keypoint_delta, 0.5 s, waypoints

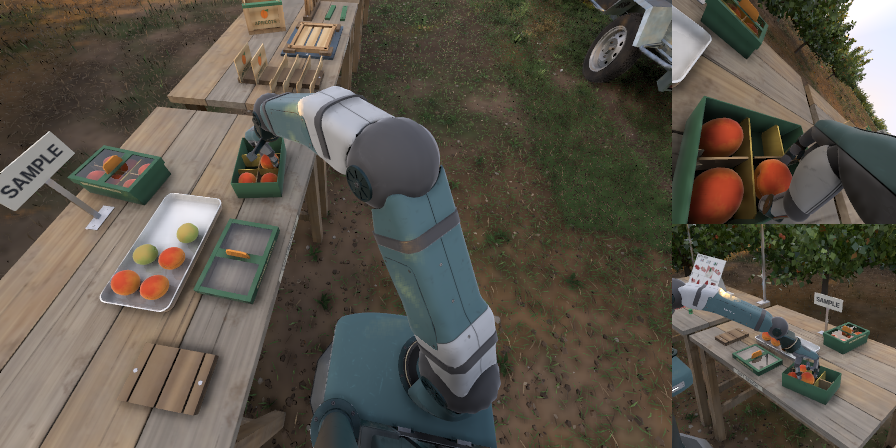R -204 524 566, 11 99 12, -73 0 68, 30, tips 15 14 124, 15 75 125, 6 44 64. Base. Camera 594, 0 84 54, 100 0 0

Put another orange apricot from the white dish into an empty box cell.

R500492500503500497496500503t500497500i500503500m500500500
